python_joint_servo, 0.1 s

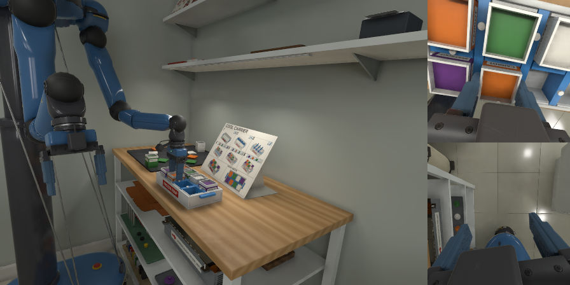R joints 50 -6 128 0 -104 0, 309 -488 1006, 20 -24 -95, -76 -65 0, 94. L joints -30 21 71 0 -92 60, 500 -23 871, 0 0 -100, 51 -86 0, 56. Torso joints 780. Base. Camera 563 -1026 1232, 9 97 -20, 99 -8 6
right.servo_j([0.871, -0.106, 2.242, -0.002, -1.822, -0.003])
right.gripper.move(0.094)
left.servo_j([-0.518, 0.366, 1.245, -0.001, -1.613, 1.056])
left.gripper.move(0.056)
torso.move(0.780)
base.move(0.000, 0.000, 0.000)

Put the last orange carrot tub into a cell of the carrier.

left.servo_j([-0.518, 0.367, 1.243, -0.001, -1.611, 1.056])
left.gripper.move(0.071)
